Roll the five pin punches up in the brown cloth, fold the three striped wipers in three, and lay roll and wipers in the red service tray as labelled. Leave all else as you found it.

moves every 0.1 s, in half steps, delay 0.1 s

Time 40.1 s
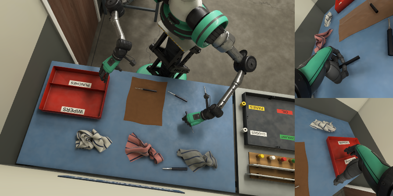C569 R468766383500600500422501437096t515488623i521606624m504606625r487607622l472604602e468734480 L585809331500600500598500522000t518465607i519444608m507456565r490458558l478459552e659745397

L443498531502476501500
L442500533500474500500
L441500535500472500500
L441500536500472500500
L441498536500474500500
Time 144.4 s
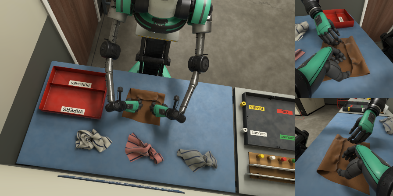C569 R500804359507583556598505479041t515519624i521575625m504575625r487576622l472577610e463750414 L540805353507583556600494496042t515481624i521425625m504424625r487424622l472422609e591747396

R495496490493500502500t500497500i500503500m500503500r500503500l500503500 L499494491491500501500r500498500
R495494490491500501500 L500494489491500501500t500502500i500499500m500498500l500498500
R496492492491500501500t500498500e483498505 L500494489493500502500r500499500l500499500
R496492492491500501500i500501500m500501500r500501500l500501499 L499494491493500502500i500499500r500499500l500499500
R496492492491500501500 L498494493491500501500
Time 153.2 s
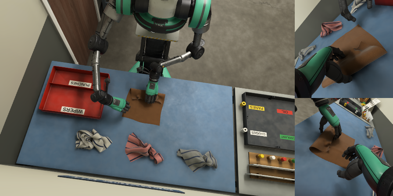C569 R480799350504598517597500477049t515515624i521579625m504579626r487579622l472581609e444753426 L522814372498600496517504598072t515497624i521410625m504410626r487409622l472408608e600780442

hold
L502498501t500499500i500501500r500501500l500501500
L504498501498500499500r500502500
L503498503t501495500i500503500m500501499r500506500l500506501
L501498504498500499500t500498500i500502500m500502500r500502500l500501501
L501498503498500499500t500496500i500503500r500504500l500504501
L501500503t500498500m500503500r500501500l500501500
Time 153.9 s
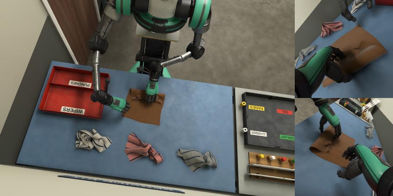C569 R480799350504598517597500477049t515515624i521579625m504579626r487579622l472581609e444753426 L523814373499600495517505598067t515494624i521412625m504411625r487413622l472411609e600780443

L501500504t500497500i500502500m500501500r500504500l500504500
Lt500491500i500505500m500503500r500504500l500503500
L501498504t501484499i500509500m500504500r500504500l500503500
L501500504t501482498i500510499m500506499r500503500l500503500
L502500507501500498500t501486498i500511499m500507499r500505500l500505500
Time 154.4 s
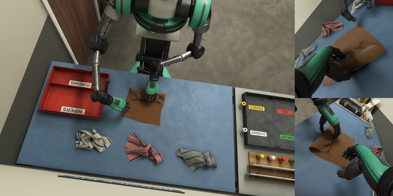C569 R480799350504598517597500477049t515515624i521579625m504579626r487579622l472581609e444753426 L523814374499600494517506598050t515482624i521418625m504416625r487419622l472417609e601780443

L502502507m500506499r500506500l500506500
L500502506t500493499m500505500r500506500l500505500
L500504506t500495499r500505500l500504500
L501504509t500497500i500507500
L501506509503500499500l500502500
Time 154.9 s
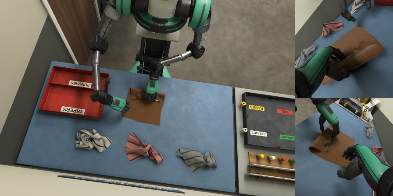C569 R480799350504598517597500477049t515515624i521579625m504579626r487579622l472581609e444753426 L523813374500600494517506598042t515479624i521421625m504421625r487426622l472424609e601780444

L501508509i500506500m500502500r500501500l500502500
L502506507t500496499m500503500r500502500
L502506507i500505499l501502500
hold
Li500505500
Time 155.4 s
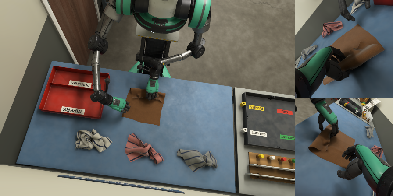C569 R480799350504598517597500477049t515515624i521579625m504579626r487579622l472581609e444753426 L524813376500600494517506598040t515478624i521424625m504422625r487429622l472427609e601781444

Lm500503500
hold
hold
Lt500495500
hold
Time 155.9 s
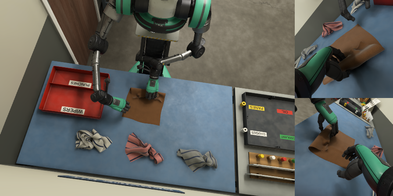C569 R480799350504598517597500477049t515515624i521579625m504579626r487579622l472581609e444753426 L524813376500600494517506598040t515478624i521424626m504422625r487429622l473428609e601781445

L499506504500500500500t500496500
L499506504496500501500t500499500i500503500r500498500l500497500
L499504504490500503500t500504500i500499500m500501500r500494500l500494500
L499502504490500503500t500505500r500493500l500493500
L499500502489500502500t500507500i500497500m500498500r500493500l500494500
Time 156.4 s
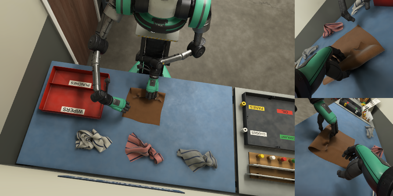C569 R480799350504598517597500477049t515515624i521579625m504579626r487579622l472581609e444753426 L523813376498599489517511598043t515481624i521423626m504423625r487425622l473423609e603781446

L499498502489500502500t500504500i500497500
L499496502488502504500t500504500i500496500m500496500r500496500l500496500
L500494500486502504500t500503500m500497500r500497500l500496500
L501496498486500504500t500504500i500496500m500496500r500496500l500496500
L499496497487500502500t500505500i500496500m500495500r500495500
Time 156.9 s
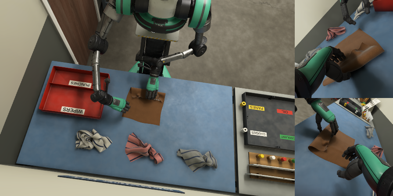C569 R480799350504598517597500477049t515515624i521579625m504579626r487579622l472581609e444753426 L523812376496598478517522596054t515488624i521419626m504419625r487418622l473416609e605781449

L499498497491500501500l500497500
L499498497496500501500m500498500
hold
hold
hold
R501500498 L502492494502504501500m500501500r500501500l500501500
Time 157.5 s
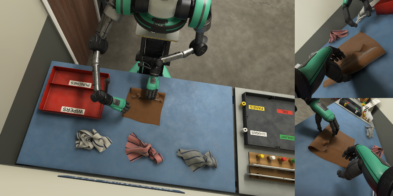C569 R480799350504598517597500477049t515515624i521579625m504579626r487579622l472581609e444753426 L523812375495596473517527595062t515492624i521415626m504414625r487414622l472412609e606780449

R503500497497500501500 L502482488503508499500t500498500i500501500m500502500r500502500l500502500
R506500494 L503466478507514498500t501495500i499502500m500501500r500506500l500506500
R507502492495500502500m500501500l501501500 L502456469510520497500t500498500m500502500r500502500l500501500e513486451
R508502488493500502500 L505458461512524496500t500497500i500501500r500505500l500504500
R510502489493498502500 L505468461512526496500t500491500i500505500m500503500r500504500l500504500
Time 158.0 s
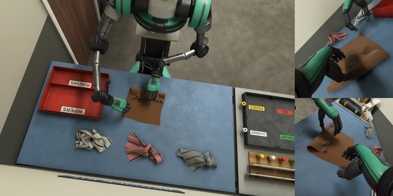C569 R481799349504599515597500477049t515515624i521579625m504579626r487579622l472581609e445753425 L523806371494597478526523594058t515489624i521417626m504416625r487418622l473417610e608779443

R510502491496498501500 L506482464510528497500t500498500i500501500m500501500r500501500l500502500
R507502492496500501500 L506492464505530498500t500502500m500501500r500497500l500497500
R505502491496502501500 L508498465503532497500t500504500i500499500
R505502491496500501500t500499500i500501500r500501500 L508498465503532497500
R505502491496500501500 L509498467503530499500
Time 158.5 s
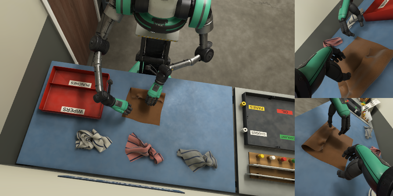C569 R484800346503599510597500477049t515515624i521579625m504580626r487579622l473582609e446753425 L525802361493599487553515584054t515487625i521418626m504418625r487418622l472416610e614772429

R507502492496500501500 L509498467503530499500r500501500
R506502494496500501500 L509498467501532496500
R506502494496500501500 L511498468501532496500
R505502493496500499500 L511500470503532497500
R505502493496500499500 L511500468503530497500t500499500l500501500
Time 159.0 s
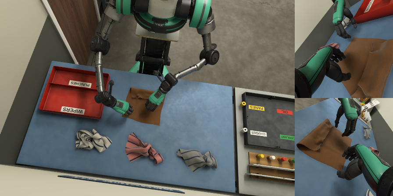C569 R485801344502600506597499478050t515514624i521580625m504580626r487580622l473582609e447753424 L528802352493599491574511566054t515488625i521419626m504418625r487419622l472416610e618765420

R505502493496500501500 L509498467503530499500i500501500m500501500
R505504493496500501500 L509498469503530497500
R506504494496500501500 L509498469503532497500
R506504494496500501500m500501500l500501500 L507498468503532497500
R507504492496500501500 L507498467503532497500
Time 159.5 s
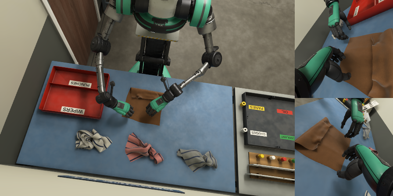C569 R486802342502600503597498478050t515514624i521580625m504580626r487580622l473582609e448753424 L530802345494600495588508546053t515487625i521419626m504419625r487419622l472417610e617759413

R507506492 L507498468503530497500
R507506492496500499500 L505500468501530498500
R508508494 L503504467501532498500
R508512494 L503510467501532498500
R509516493 L503516467501532496500
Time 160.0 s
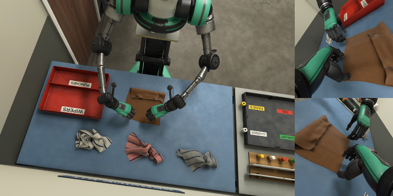C569 R488804340503600500597497478051t515514624i521580625m504580626r487580622l473583609e450754423 L532803337495600499598505520053t515487625i521419626m504419625r487419622l472417610e609754404

R510518491 L501524466499530497500
R511518493 L500526468499528497500
R508514496 L502522477499520497500
R505510498 L501512485499514497500
L502506494
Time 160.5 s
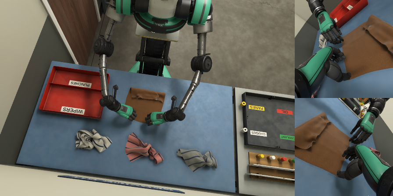C569 R491808338503600500597497478051t515514624i521580625m504580626r487580622l473583609e453754421 L533809328497600501600503494053t515487625i521419626m504419625r487419622l472417610e593747396

hold
L502502501500500500500
hold
hold
R500506500 L497504501
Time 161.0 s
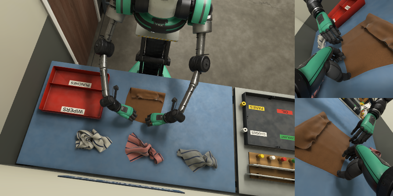C569 R491809338503600500597497478051t515514624i521580625m504580626r487580622l473583609e453754421 L533809328497600500600503492053t515487625i521419626m504419625r487419622l472417610e592746396

R500512500 L499512502
R501514498 L499516502
R499514497 L500516500
R499514497499500502500 L498514499
R500514500 L500514500
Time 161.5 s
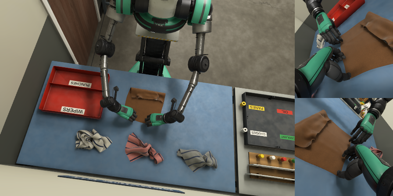C569 R491811337503600500597497478051t515514624i521580625m504580626r487580622l473583609e455754421 L532812328497600501600503492053t515487625i521419626m504419625r487419622l472417610e591747396

R500508500
L500502500
hold
hold
R500500500 L500500500
R500506500 L500506500
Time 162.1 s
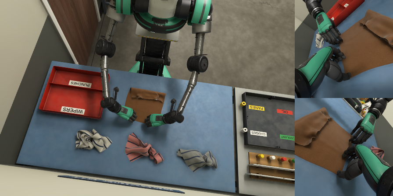C569 R491813337502600499597498478051t515514624i521580625m504580626r487580622l473583609e455754420 L532814328497600500600503492053t515487625i521419626m504419625r487419622l472417610e590747396

R502510501501500498500 L502510501498500499500
R502510501 L502510501
R500508500t501500500 L502508501
L500508500
hold
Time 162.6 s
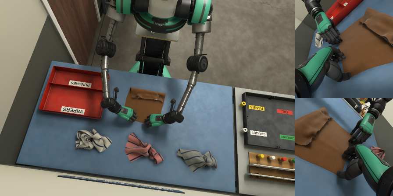C569 R491814337503600499597497478052t514513624i521580625m504580626r487580622l473583609e456754420 L533815328498600499600502492053t515487624i521419626m504419625r487419622l472417610e589747396

hold
hold
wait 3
Rt501504500i500498500m500499500r500496500l500495500 L500508500t500496500i500502500m500501500r500505500l500504500
R502506501t501512499i500494499m501497499r500494500l500494500 L498508499t501486498i500507499m500504499r500506500l500506500
Rt502522497i500490499m501494499l500495500 L497506501t502475495i500513498m500507499
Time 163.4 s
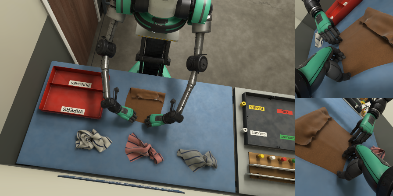C569 R491814337502600499597498478052t515513624i521579625m504580626r487579622l473582609e456754420 L532815328498600499600502492052t515487624i521420626m504419625r487420622l472418610e589747396

R503508499t503531493i500485498m500491498r500496500l500496500 L496506501t502468492i500516497m500509498r500504500l500504499
R503506499t502526492i500486497m500490498r500495500l500495500 L496504501t502476493i500514497m500510499r500506500l500505500
R504504499t501512496i500490498m500492499r500493500l500493500 L496504501t500491498i500509499m500507500r500508500l500507500
Rt499498502i500496500m500494500r500492500l500492500 L497504501t499504503i500503501m500505501r500508500l500508500
R502504501t499491505i500501502m500496501r500494500l500494500 L497504501t499509504i500501501r500507500l500507500
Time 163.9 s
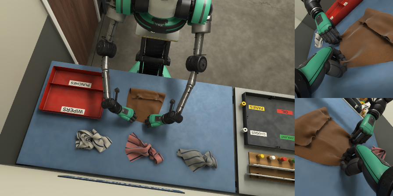C569 R492815337503600499597497478005t517546617i521562623m504570623r487570622l473572609e457754420 L531816328497600500600503492005t517454617i521437623m504431623r487430622l472427609e588747396

R502506501t499491504i500502501 L497506501i500499501r500503500
R503506499t499490503i500504501m500500501r500501500l500501500 Lt499509503i500496501m500500501r500499500l500499500
Rt499489503i500505501m500500501r500503500l500503500 L498508499t499510503i500494502r500497500l500497500
R502508501t499489503 L498508499t499511503i500494502r500497500l500496500
R502508501t499493502i500503501m500502501r500498500l500498500 L497508501t499506502i500497501r500502500l500502500
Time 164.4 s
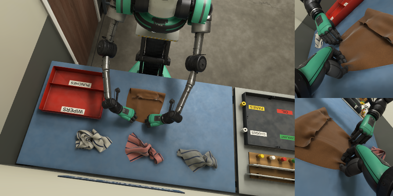C569 R493815336503600499597497478015t516535622i521564624m504567624r487566622l472568609e458754419 L530816328497600499600503492014t516464622i521437624m504434624r487434622l472432609e587746396

R503508499t500502500i500499500m500499500r500496500l500496500 Lt500499501i500501500r500505500l500505500
Rt501512497i500493498m500497499 L498508499t501490497i500506498m500503499
R503508499t502522492i499487496m500494498 Lt502479493i500511497m500506498
R504508499t503523490i499487496m500493498r500498500l500498500 L496508501t503476490i500513496m500508498r500502500l500502500
R503504499t502515493r500498500l500498500 L497504501t502483493
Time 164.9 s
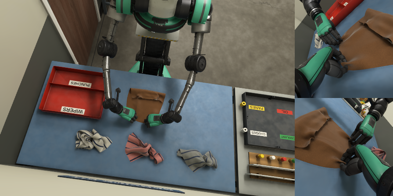C569 R494815336503600499597497478001t516545619i520559623m504563623r487563622l472565609e458754419 L529816328497600500600503492001t516456620i521442623m504437623r487438622l472436609e586746396

R503504499t502514494i500490497m500496499r500498500l500497500 L497504501t502485493i499510497m500505499r500503500l500503500
R503506499m500496499r500498500 L496506499t502484492i499511496m500505498
R504506499t502515493i500488496m500496499r500497500l500498500 Li499512496m500505498r500503500l501503500
Rl500498500 L496506501t502483492
R504506499 L496506501i500513496m501505499
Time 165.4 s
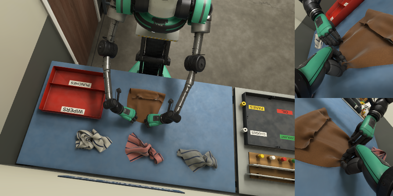C569 R495815336503600499597497478000t516547619i521560623m504559623r487560622l472562609e459754419 L529816328497600500600503492000t516455620i521441624m504440623r487441622l472439609e585746396

R504508499i499487496m500497499r500499500l500498500 L496508501r500501500l500501500
Rt502515492 Lt503482491i500514495m500505498r500501500
R501506498t502516492m501496499r500499500 L498506499i499514495m500506498r500502500l500501500
Ri500487496r500499500 Lt502481491l500501500
Rt502517492r500499500l500499500 L500508500
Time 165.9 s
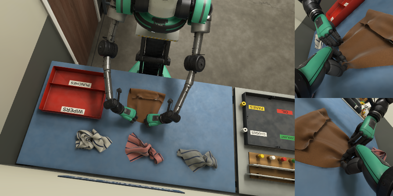C569 R495815336503600499597497478000t516546620i521559624m504558623r487558622l472559609e459754419 L528816328497600500600503492000t516455621i521442624m504441624r487444622l473441609e585746396

Ri499486495m500496499r500499500 Ll500501500
Rr500499500 L500506500
Rt502518491m500495498r500499500l500499500 Li499515495
R500508500i499485495r500499500 Lt502480491m500506498
Lr500501500l500501500
Rr500499500 Lt502479490i499515494m500506498
Rm500495498l501499500 Lt502479489i499516493m500507497r500502500l500502500
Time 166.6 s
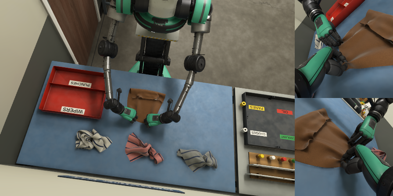C569 R495815336503600499597497478000t516546620i520559625m504557623r487556622l472558609e459754419 L528816328497600499600503492000t516455621i521442625m504442624r487445622l472443609e585746396

hold
R500506500t503519490i500485494r500499500 L500506500
R500504500 L500504500
R500500500 L502498501i498516494
R499492502 L501490503
R499486502 L501484503t502479489
R499480502 L501480503i499517493
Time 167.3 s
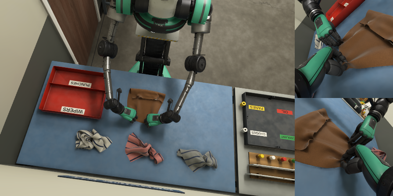C569 R495814336503600500597497478000t516546620i521559625m504557624r487554622l473557609e458754419 L528815329497600500600503492000t516455621i521441625m504443624r487447622l472445609e587747396

R501478503 L501478503t503478489
R501480503 L499478502
R501484503 L499484502
R499490502 L500488500
R499494502
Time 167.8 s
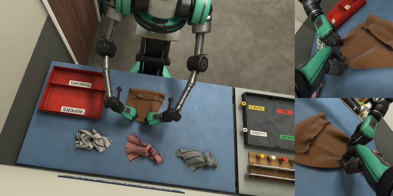C569 R495810337503600500597497478000t516546620i521559625m504557624r487554622l473557609e456754420 L528810329498600500600502492000t517455622i522441625m504443624r487447622l472445609e590747396

L500496500
hold
hold
R501494503498500499500 L501492503
R502486505497500501500 L502484507498500499500
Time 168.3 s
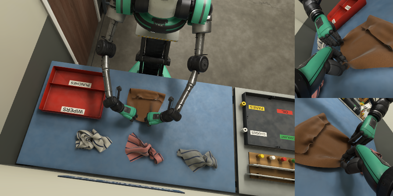C569 R495809337503600500597497478000t516546620i521559625m504557624r487554622l473557609e456754420 L528809329498600500600502492000t517455622i522441625m504443624r487447622l472445609e590747396

R505474510495502502500 L504472512494500500500
R507466515493500502500 L508462520492498499500
R506460519490500503500 L509456524492498499500
R507460522490500503500 L510456527492498499500
R507462523492500504500 L509460529494498500500
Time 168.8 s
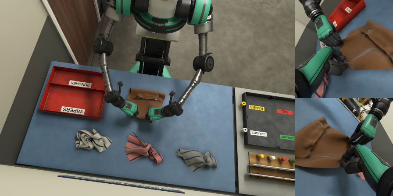C569 R497801340501600493597498477000t516546620i521559625m504557624r487554622l473557609e451756424 L529800333498600494600501493000t517455622i522441625m504443624r487447622l472445609e600750399

R508466526493500502500 L508462530492498499500
R510468527491500501500 L508464532491498501500
R509470529490500503500 L510464533491498501500
R510470531490500503500 L511466536491498501500
R511470536491500501500 L512468538491500501500
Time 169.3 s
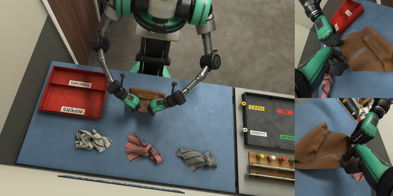C569 R499792347498599484597498478000t516546620i521559625m504557624r487554622l473557609e444758432 L532790342498599484600501494000t517455622i522441625m504443624r487447622l472445609e613752404

R510472537491500501500 L511470540491500501500e543496517
R511474540491500501500 L511470542491500501500
R511478542491500501500 L512476544491500501500
R511480542491500501500 L513480547491500501500
R511486542491500501500 L511486546493500502500
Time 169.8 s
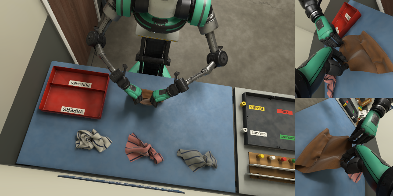C569 R501786356497597476597497478000t516547620i521559625m504557624r487554622l473557609e439760439 L534783351497597477600502494000t517455622i522441625m504443624r487447622l472445609e622752409

R510492544493500502500 L509490546494500500500
R508496543494500500500 L509494548492500499500
R508496543492500499500 L508496549491500501500
R506498542491500501500 L508498549493500502500
R506498542493500502500 L508498545494500500500
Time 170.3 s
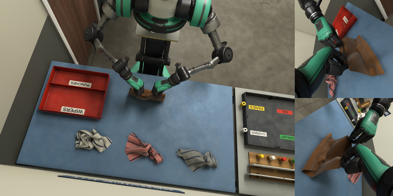C569 R504784368496595468597496478000t516547620i521559625m504557624r487554622l473557609e433761450 L537781365496595469600502494000t517455622i522441625m504443624r487447622l472445609e633752417

R504500531496500501500 L505500534496500501500
R502500520 L502500524
R501500509 L502500511
hold
L500500500500500500500
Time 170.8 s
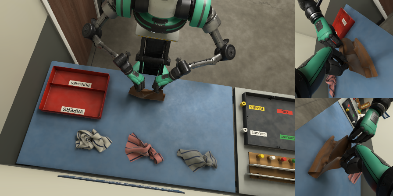C569 R504783373496594466597496478000t516547620i521559625m504557624r487554622l473557609e431761454 L538781370496594467600502494000t517455622i522441625m504443624r487447622l472445609e636752420

hold
hold
R500500506497500501500 L502500507498500499500
R500502513 L502502513
R503506522 L505506523497500501500
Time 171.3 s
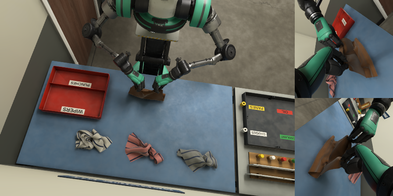C569 R504784374496594465597496478000t516547620i521559625m504557624r487554622l473557609e431760454 L538781371496594466600502494000t517455622i522441625m504443624r487447622l472445609e636752420

R504508531498500499500 L506510532496500501500
R504512537496500501500 L506512536
R502514537 L506514536496500501500
R503516535497500501500 L506516536
R501516532496500501500 L507518534496500501500
